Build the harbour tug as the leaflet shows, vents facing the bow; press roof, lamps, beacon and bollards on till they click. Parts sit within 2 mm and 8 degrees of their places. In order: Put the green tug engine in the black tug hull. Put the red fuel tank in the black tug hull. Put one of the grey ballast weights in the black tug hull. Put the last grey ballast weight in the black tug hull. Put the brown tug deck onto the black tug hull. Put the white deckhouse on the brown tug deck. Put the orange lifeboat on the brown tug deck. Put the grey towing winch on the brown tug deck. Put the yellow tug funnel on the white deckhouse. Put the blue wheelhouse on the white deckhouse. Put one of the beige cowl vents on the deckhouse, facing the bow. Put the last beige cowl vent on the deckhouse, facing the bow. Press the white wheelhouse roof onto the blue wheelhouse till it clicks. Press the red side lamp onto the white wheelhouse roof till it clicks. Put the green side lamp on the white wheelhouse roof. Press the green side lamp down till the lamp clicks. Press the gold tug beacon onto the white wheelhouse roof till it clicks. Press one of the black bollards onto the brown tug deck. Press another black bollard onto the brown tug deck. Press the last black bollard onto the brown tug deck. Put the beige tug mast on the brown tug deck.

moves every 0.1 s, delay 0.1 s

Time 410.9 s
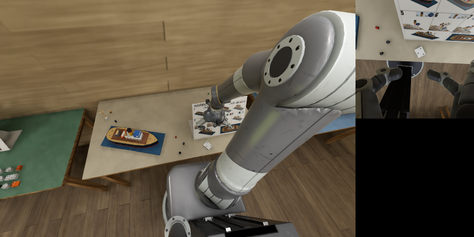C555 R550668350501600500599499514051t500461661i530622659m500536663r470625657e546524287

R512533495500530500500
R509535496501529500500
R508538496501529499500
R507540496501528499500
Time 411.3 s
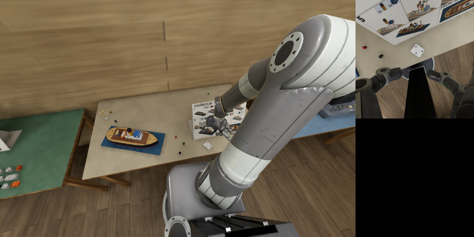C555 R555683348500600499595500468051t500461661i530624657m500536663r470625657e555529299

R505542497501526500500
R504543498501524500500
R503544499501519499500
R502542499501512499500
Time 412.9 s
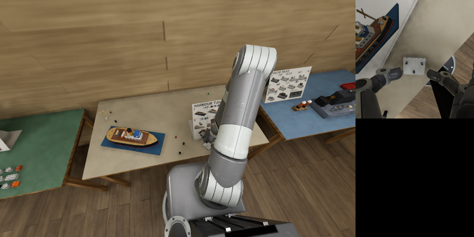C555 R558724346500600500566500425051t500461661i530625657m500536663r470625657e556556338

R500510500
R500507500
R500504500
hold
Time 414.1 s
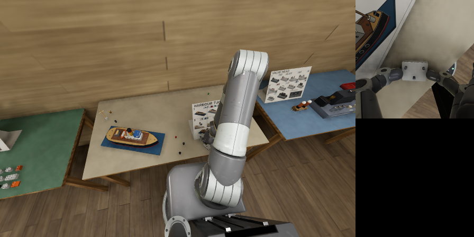C555 R559729346500600500567500426046t500464659i530625657m500534661r470625657e556561342

R500501500t500501501i500496504m500496499r500496504
Rt500502500i500494505m500495498r500493506
Rt500503498i500493506
Ri500496503r500497502
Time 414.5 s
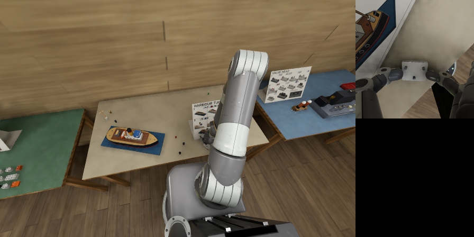C555 R559729346500600500567500426046t500463659i530622659m500533660r470622660e556561342

Ri500495503r500497502
Rt500504498i500496503m500494498r500495503
R500500500i500495504m500493498r500494504
R500497500t500505498i500495504m500492498r500494504
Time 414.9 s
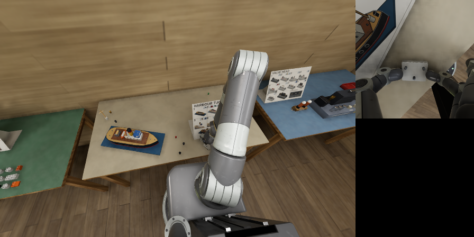C555 R559729346500600500567500426046t500463659i530615665m500533660r470615665e556561342

R500494500i500494504r500495504
R500490500t500506498m500491497r500495504
R500487500i500496502m500490496r500495503
R500485500t500507497i500495503m500489496r500495503
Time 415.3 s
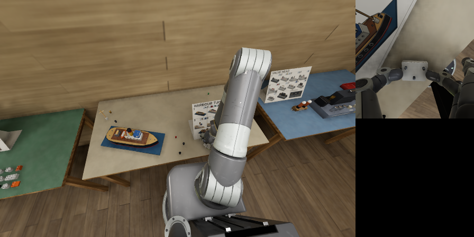C555 R559726346500600500567500426046t500463659i530609669m500533660r470609669e556559340

R500485500
R500487500t500508497i500495503m500487495r500496502
R500489500t500509497i500495503r500495503
R500494500i500495503m500486494r500494503
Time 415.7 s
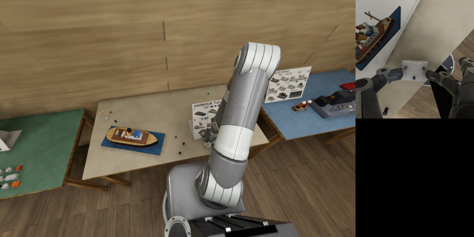C555 R559720346500600500567500426046t500463659i530604672m500533660r470604672e556553335

Rt500510496i500495502m500485494r500495503
R500500500i500496502r500495502
hold
R500499500i500497501r500497501
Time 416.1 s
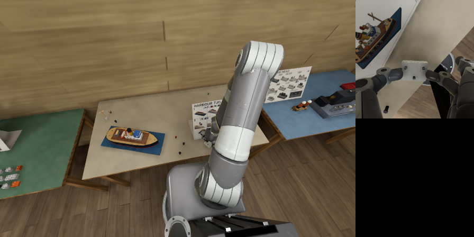C555 R559719346500600500567500426046t500463659i530598675m500533660r470597675e556551334

R496495501
R490489501
R480486501500497500500
R471485502500493500500
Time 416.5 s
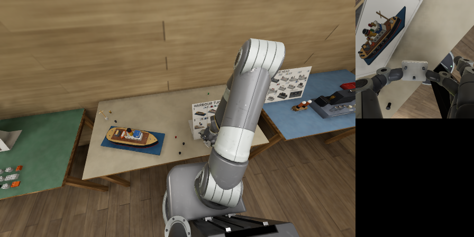C555 R555715347500600500567500426046t500463659i530595676m500533660r470596676e554549332

R462485503500487500500e473487491
R456485504500482500500e472488490
R454485503499479500500e473489490
R454486503499477500500e476491490
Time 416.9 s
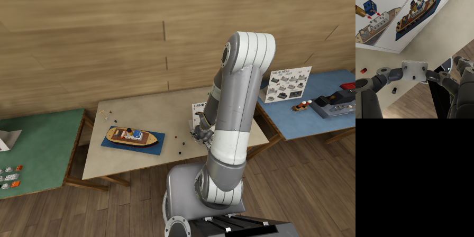C555 R538709348500600500582500443046t500463659i530595676m500533660r470596676e543543328

R455488503500476500500e480493491
R457489503500475500500
R458490504500475501500
R458490504500474501500
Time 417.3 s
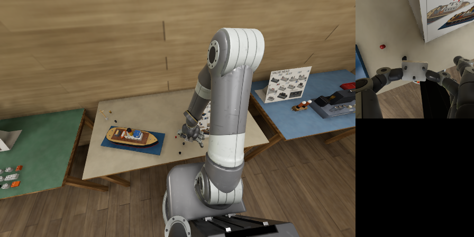C555 R519703349501600500597499477046t500463659i530595676m500533660r470596676e533540324

R459491503500473501500
R459491503500473501500
R459491503500473500500
R459491503499473500500e495503504
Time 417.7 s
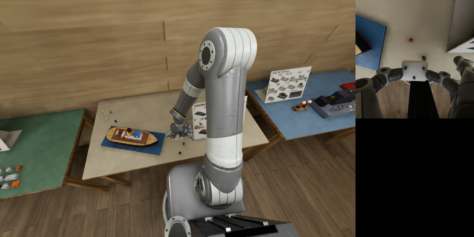C555 R500699351500600500598500518046t500463659i530595676m500533660r470596676e527539322

R459492503499474501500e497505506
R460492504500474501500e495505506
R459491503500473501500
R457491503500474501500
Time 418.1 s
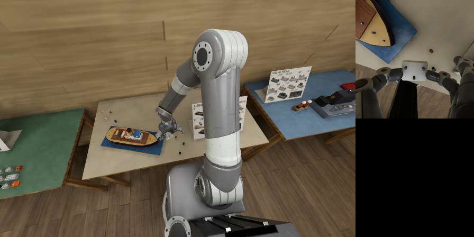C555 R482695352500600500582500557046t500463659i530595676m500533660r470596676e524541324

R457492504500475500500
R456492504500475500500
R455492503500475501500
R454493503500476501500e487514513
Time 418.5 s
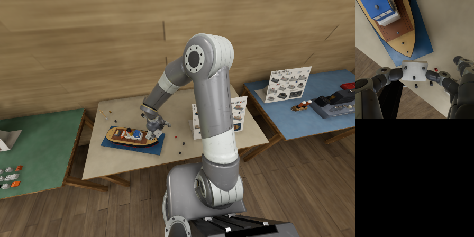C555 R463691354500600500554500584046t500463659i530595676m500533660r470596676e519544327

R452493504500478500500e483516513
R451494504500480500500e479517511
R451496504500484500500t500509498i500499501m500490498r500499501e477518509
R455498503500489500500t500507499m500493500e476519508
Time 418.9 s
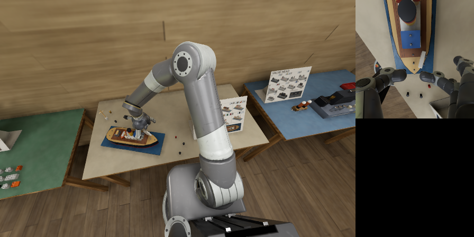C555 R441689355500600500524500597024t500472655i530595676m500519655r470596676e511551332

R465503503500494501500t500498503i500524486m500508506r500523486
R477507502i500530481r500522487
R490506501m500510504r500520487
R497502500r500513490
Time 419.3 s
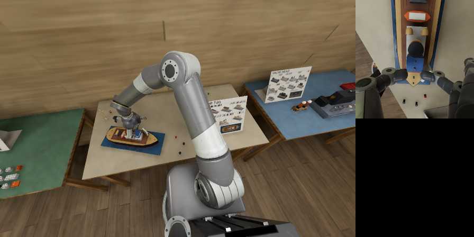C555 R428690356500600499516501599027t500473657i530618663m500524660r470614665e502559335

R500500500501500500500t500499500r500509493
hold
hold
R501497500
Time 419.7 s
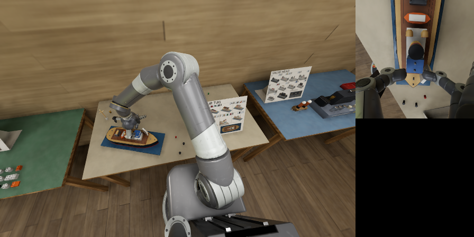C555 R427690356500600500516500599031t500471658i530624657m500526660r470625657e501559335

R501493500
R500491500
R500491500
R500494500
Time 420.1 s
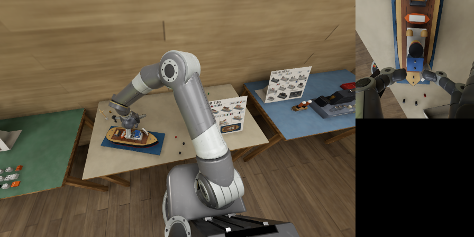C555 R427688356500600500516500599032t500471658i530624657m500526660r470625657e502558334

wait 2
Rm500501500
Rt500493508m500508507
Rt500475518m500527517
Rt500451520m500549519
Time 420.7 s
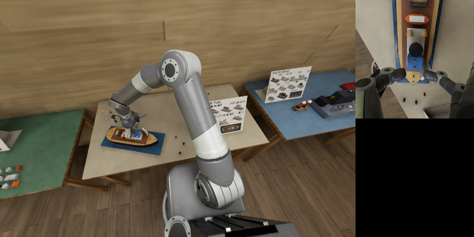C555 R427687356500600500516500599039t500468662i530624657m500531664r470625657e502557334

Rt500448512m500554510
hold
Rm500518497
Rt500489497
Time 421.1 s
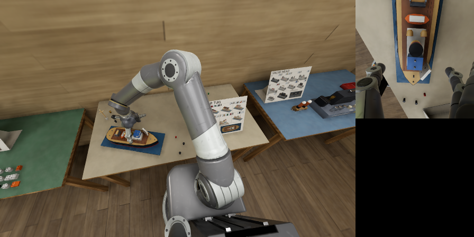C555 R427687356500600500516500599148t500415678i530624657m500587679r470625657e502557334

Rt500494498
Rt500500498m500496500
R501498501500499500500t500510499m500488500
R502495502500498500500t500511499m500488500
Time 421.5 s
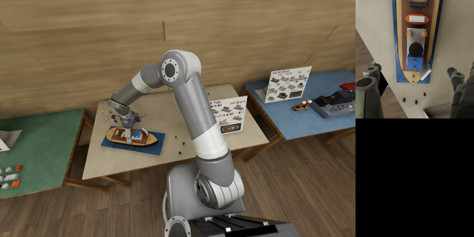C555 R427686356500600500516500599152t500411676i530624657m500587678r470625657e502557334

R504495503500495500500t500511500m500489500
R507497504500491501500t500508500m500489500
R508499505500488501500t500507500m500488500
R509500506500485501500t500506500m500489500
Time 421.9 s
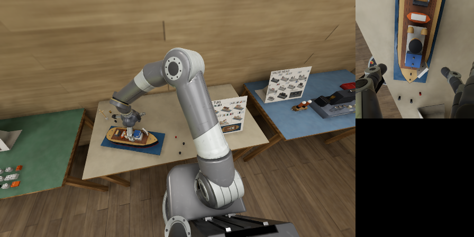C555 R429685358499600500505500600124t500423676i530624657m500571678r470625657e504556334

R509501505499483504500t500507500m500489500
R510501506499481507500t500507500m500488500
R511502507498480510500t500508499m500488500e533505516
R510503506497481513500t500509499m500488500e542511521
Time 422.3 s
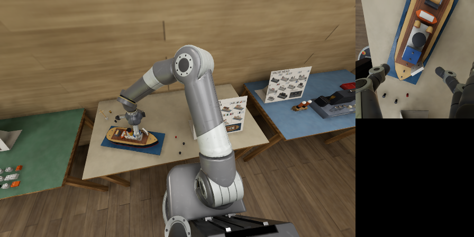C555 R433685361492600498478500597103t500431676i530624657m500557678r470625657e512556337

R509503506495483516500t500509500m500488500
R509503506493485517500t500509500m500489500
R509503506491487518500t500509500m500495500
R507503506489488519500t500510500m500496500
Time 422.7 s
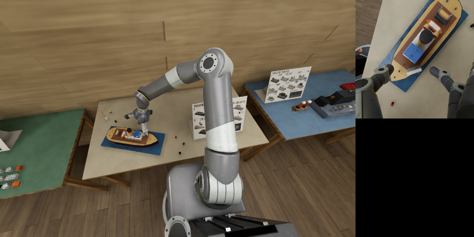C555 R437687363471595486453499588080t500440676i530624657m500544678r470625657e531564347

R507504506488489520500t500510500
R506504505487490520500t500511500
R506504505486491520500t500502500m500495500
R505505505485492519500t500508499i500498502m500485497r500497502
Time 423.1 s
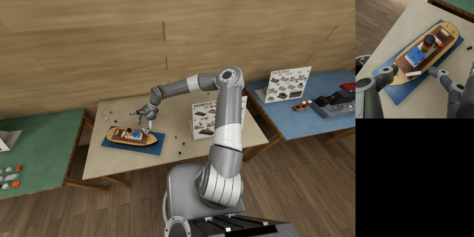C555 R439688364450579464439498579067t500451676i530624657m500542678r470625657e554586356

R505506505485493518500t500501500i500500499m500499500r500499500
R504506504485493517500t500505500m500505500r500501499
R503505503487494514500t500502500m500509501
R503506502489496511500i500505496e500542500
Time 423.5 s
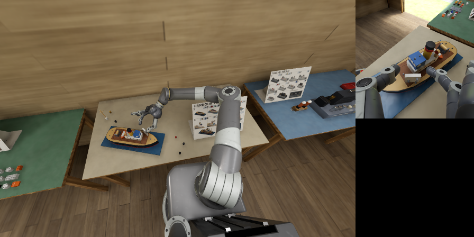C555 R441689366438554444431496572061t500455676i530621661m500539678r470624657e564614359

R502506501492497507500t500501500i500505496
R502507500495498504500
R500504500497499502500
hold
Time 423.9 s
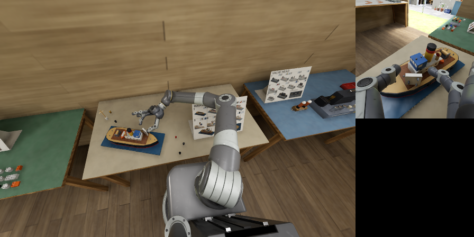C555 R442691366435542436429496570062t500456676i530624658m500541678r470625657e563626359

R500500500
hold
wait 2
Re498493501
Re494483503
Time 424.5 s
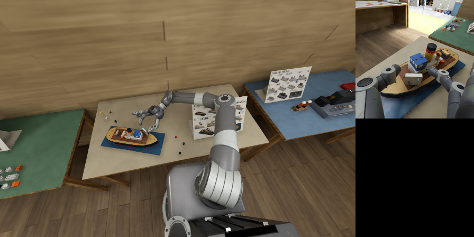C555 R442691367435541436429497570062t500456676i530625657m500541678r470625657e563627359

Re488474505
hold
hold
hold
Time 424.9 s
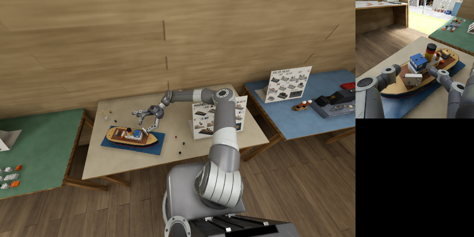C555 R442691367435541436428497570062t500456676i530625657m500542678r470625657e560619361

hold
hold
hold
hold
Re466450505
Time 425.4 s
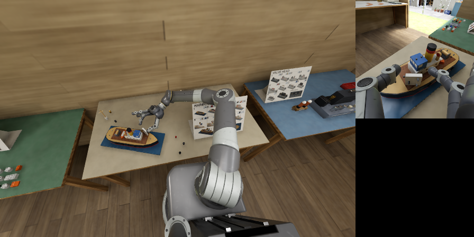C555 R442691367435541436428497570062t500456676i530625657m500542678r470625657e560619361

Re423409502
Re423422497
Re439449493
Re458470492
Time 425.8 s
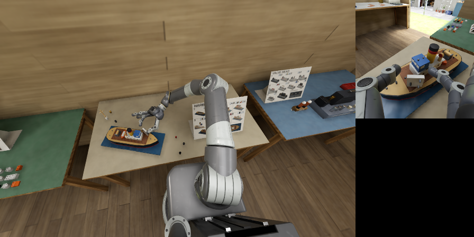C555 R442692366436541435428497569062t500456676i530625657m500542678r470625657e542598362

Re469485494
Re471489494
Re471491494
Re473493494
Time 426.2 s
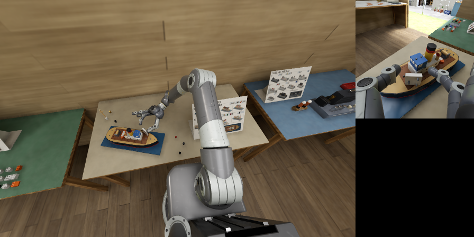C555 R442691367435541436429496570062t500456676i530625657m500542678r470625657e525588358

hold
hold
hold
R500507500
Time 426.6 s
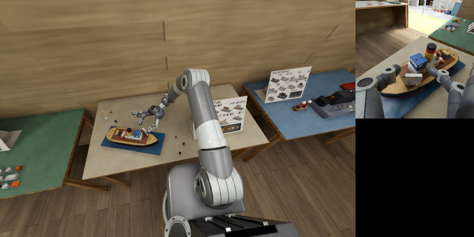C555 R442691367435541436429497570062t500456676i530625657m500542678r470625657e518586357

R500514500500500499500e495509502
R500517500e494512503
R500516500
R500515500500501499500
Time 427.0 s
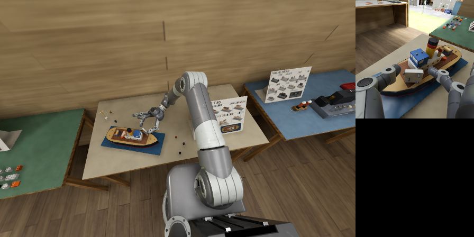C555 R442697367436542436428497570062t500456676i530625657m500542678r470625657e517590358

R500514499
R500513500500500500500
R501511500
R501507500
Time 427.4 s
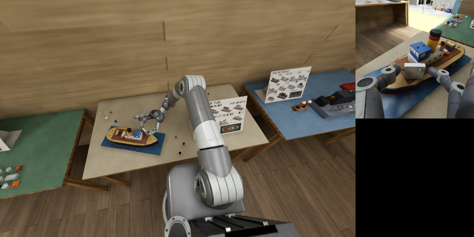C555 R442703367436542436429498570062t500456676i530625657m500542678r470625657e516595359

R500505499
hold
hold
hold
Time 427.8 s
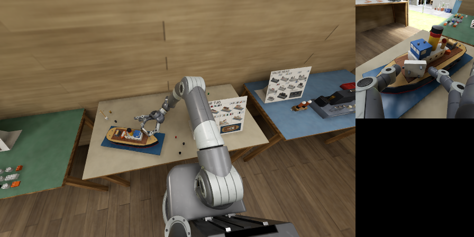C555 R442705366436542436429498570062t500456676i530625657m500542678r470625657e516597359

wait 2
Rt500504500m500496500
R500500500t500512500m500488500
Rt500512500
Rt500508500m500494500
